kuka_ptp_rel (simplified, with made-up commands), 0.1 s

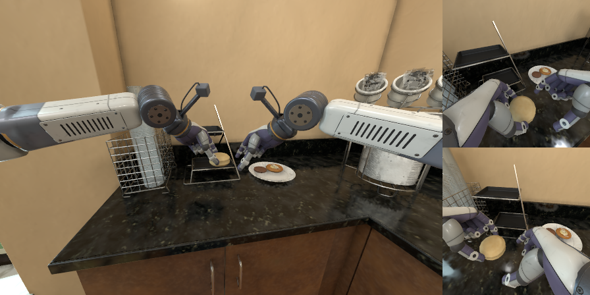R joints 121 24 -92 86 104 -55 66, 567 70 1062, -12 55 -83, 98 22 0, 53, tips 15 0 125, 15 93 126, 6 43 74, -10 42 64, -22 41 58. L joints 144 49 -115 105 101 -57 84, 557 144 1070, 15 -54 -83, -97 -26 0, 36, tips 16 -12 124, 15 -81 126, 6 -45 66, -10 -42 59, -22 -40 53. Torso joints 473. Base. Head 14 17. Camera 141 23 1231, 93 23 -29, 24 -97 0

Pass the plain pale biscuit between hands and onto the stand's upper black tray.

R: PTP_REL {A1 0.39, A2 2.57, A3 -0.30, A4 1.11, A5 1.21, A6 -0.31, A7 -1.73}
R: SET_little({little_x -0.3, little_y -1.0, little_z 1.0})
L: PTP_REL {A1 1.24, A2 -0.26, A3 -0.55, A4 -2.87, A5 1.08, A6 -1.65, A7 -1.24}
L: GRIP(20.5)
